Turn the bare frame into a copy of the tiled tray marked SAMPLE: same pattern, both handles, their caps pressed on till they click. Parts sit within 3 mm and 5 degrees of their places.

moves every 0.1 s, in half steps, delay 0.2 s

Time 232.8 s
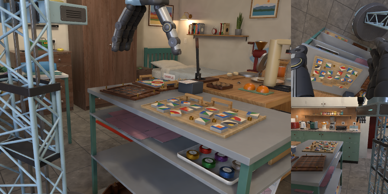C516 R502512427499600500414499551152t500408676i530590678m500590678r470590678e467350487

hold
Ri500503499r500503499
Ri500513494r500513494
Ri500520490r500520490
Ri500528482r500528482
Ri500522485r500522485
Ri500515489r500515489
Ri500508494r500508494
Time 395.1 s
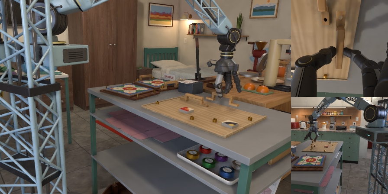C516 R600573545500600500576500565012t500482675i530612667m500517678r470611668e509435516

R433470536500528500500r500492505e463438526
R419474545499534502500i500493504r500493504e459436535
R411482547499538502500
R411488547499538502500
R410494549502538501500i500497501r500498501
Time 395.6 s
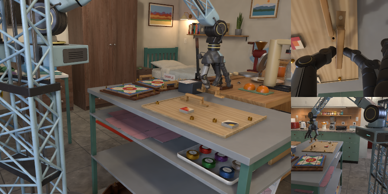C516 R581565555501600500591500542012t500482676i530601674m500517678r470600674e499419524

R409498551502538501500
R408502548499540502500i500498501r500498501
R409506551499540502500i500496501
R409508551501538503500
R409508546501538503500
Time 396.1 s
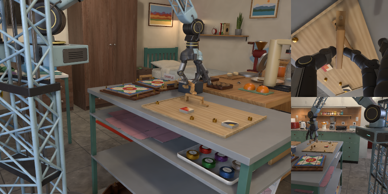C516 R557565569501600500600499506012t500482676i530597675m500517678r470598675e488407538

R409510546500538500500
R409512551500538500500e459480551
R409512551499538502500
R411512547501538503500
R410514549502538501500
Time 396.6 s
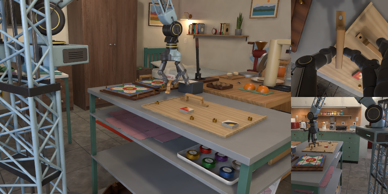C516 R532568582500600500595500470012t500482676i530594676m500517678r470598675e476401552

R410514549500538500500
R416512546499534502500
R426510540499530502500
R445510530500524500500
R463508519502516501500
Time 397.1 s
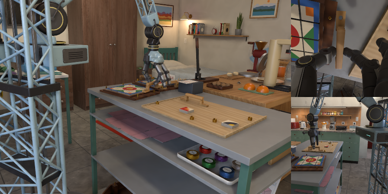C516 R509571594500600500580500440012t500482676i530594676m500517678r470598675e464398567

R484504509
hold
hold
hold
R499504502496500498500
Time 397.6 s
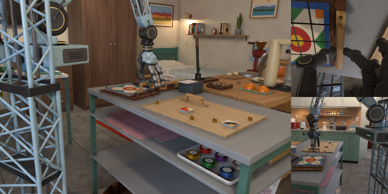C516 R504573597500600500575500434012t500482676i530594676m500517678r470598675e462398570

R498508504493500496500
R497510505
R499510502
R501510498498500499500
R500510500
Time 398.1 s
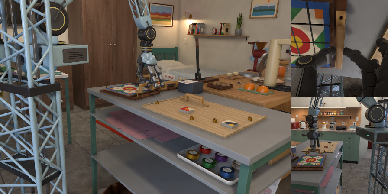C516 R504575597502600497575497434012t500482676i530594676m500517678r470598675e460400575

R498510504
R500508500
hold
hold
hold
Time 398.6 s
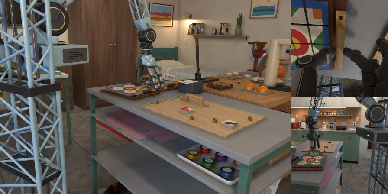C516 R504577597502600496575496434012t500482676i530594676m500517678r470598675e461402577

hold
R500506500
R500510500
R500512500
R500512500t500510496m500484494r500499500
R500508500t500504499m500494498
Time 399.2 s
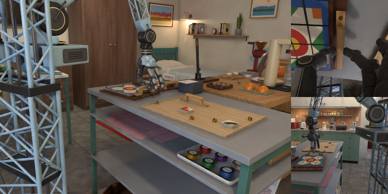C516 R504578598502600496575496434012t500482676i530594676m500517678r470598675e462403577

R500504500t500499500m500501500r500501500
Rr500501500
Rt500499500
Rt500499500m500500499
Rt500497500i500502499m500502500r500501499
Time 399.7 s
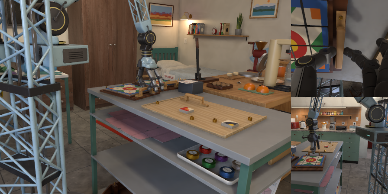C516 R504580598502600496575496434016t500480676i530594676m500519678r470598675e463404578

Rt500493500i500511495m500505500r500510494
Ri500516491m500505500r500515491
Rt500496500i500521488m500503500r500516490
R500498500i500519487r500515489
R500490500i500514490r500513490
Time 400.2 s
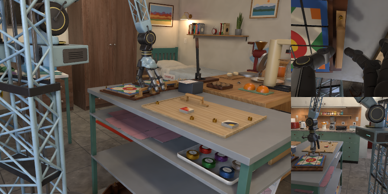C516 R504580598502600496575496434026t500474676i530606670m500523678r470608669e463404578

R501482498i500508494
R505474496500498500500i500504496r500505495
R513470493500492500500m500501500r500502498
R531470485502480501500i500502498
R547472476502470501500
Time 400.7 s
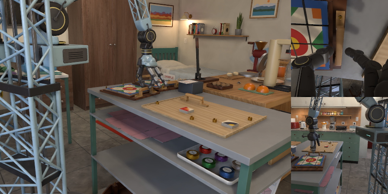C516 R505575597502600496576496435027t500474676i530622659m500524678r470623658e460400575

R563474468500462500500i500505496e536492442
R570478463499456502500i500504496e544498440
R574484460500454500500i500502498e547504439
R574490460502454501500e547508439
R575494463502454501500e547514442
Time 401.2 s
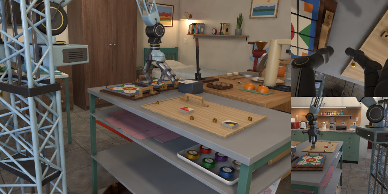C516 R520569589502600497593497464028t500474676i530624658m500525678r470625657e470399560

R575496463500454500500e546518443
R575502461500452500500e548522444
R574504460500452500500e548526444
R573508462500454500500
R573510462500454500500
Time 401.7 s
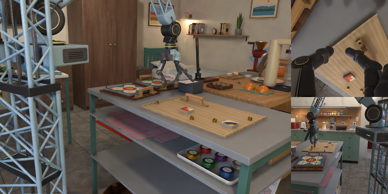C516 R540568579502600499600499509028t500474676i530625657m500525678r470625657e483404544

R575514463500454500500
R573516462500454500500
R567518464500458500500
R560516469500462500500
R545514479500472500500
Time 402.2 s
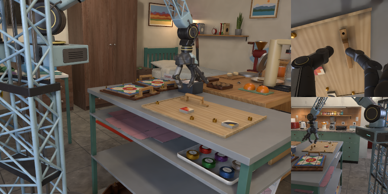C516 R560572569501600500586500550028t500474676i530625657m500525678r470625657e495414531

R530512487500482500500
R513506493
hold
R500498500
R500500500500500500500
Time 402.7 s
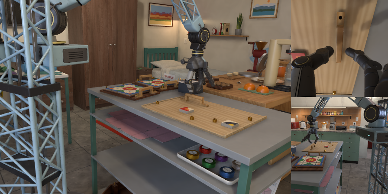C516 R569575564500600500575500566028t500474676i530625657m500525678r470625657e500420526

R500500500
R500502500
R500510500
R500522500
R500530500
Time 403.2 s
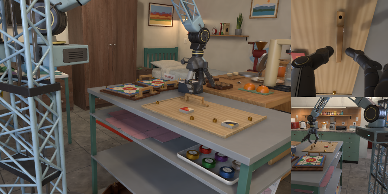C516 R569575564500600500575500566028t500474676i530625657m500525678r470625657e500420526

R500532500t500502500m500498500
R500522500t500506500m500495500
R500508500
Rt500506500m500495500
Rt500506500m500495500
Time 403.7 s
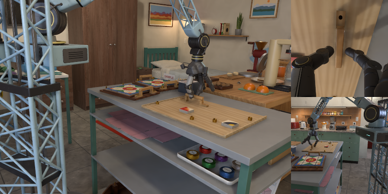C516 R569582564500600500575500566023t500476676i530625657m500522678r470625657e503424527

R500502500t500505500m500495500
Rt500501499m500499499
Rt500506497i500497503m500491496r500497503
Rt500511495i500493506m500483492r500493506
R493494505t500514494i500493506m500478491r500493506
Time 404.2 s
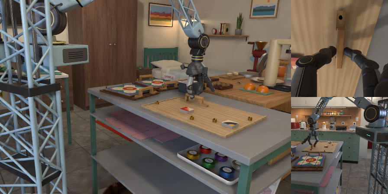C516 R569582564500600500575500566015t500481676i530625657m500519678r470625657e503424527

R482484513500506500500i500492506r500492506
R464474524500512500500i500492506r500492506
R444468536500520500500i500492506m500480492r500492506
R426466549500526500500i500492505r500492505e457450538
R418464556500528500500i500492505r500492505e451448544
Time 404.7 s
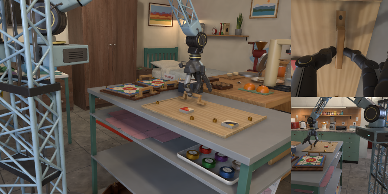C516 R564578568500600500580500561012t500482675i530614666m500517677r470614665e498418532

R414466558500530500500i500492505r500492505e447450548
R413468560499530502500i500492505r500492505
R411470559501530503500i500493504r500492504
R412470557502530501500
R412474557500530500500
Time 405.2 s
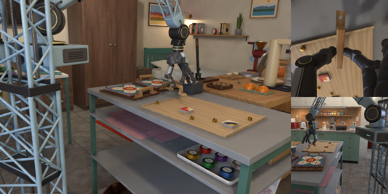C516 R541569583500600500593500537012t500482675i530602673m500517677r470602673e483404545

R413478560499530502500i500498500r500496502
R412484562499532502500
R412488557499532502500i500498501
R411494559501530503500i500497501
R413498560502530501500
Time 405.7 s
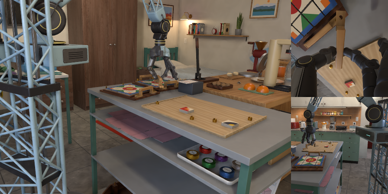C516 R517563599501600500600499507012t500482675i530597675m500517677r470595676e467396559

R412504557500530500500e452492547
R412508557499530502500e453496550
R414512558501530503500e451500553
R413514560502530501500e447502556
R411516559500530500500e446504555
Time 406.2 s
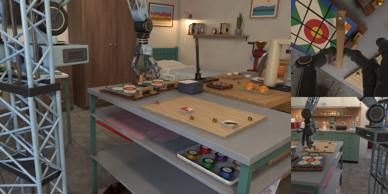C516 R494564615500600500598500478012t500482675i530594676m500517677r470595677e453394573

R411516559500530500500e446508555
R414518558500530500500
R414520558500530500500
R416518555502528501500
R422516551502526501500
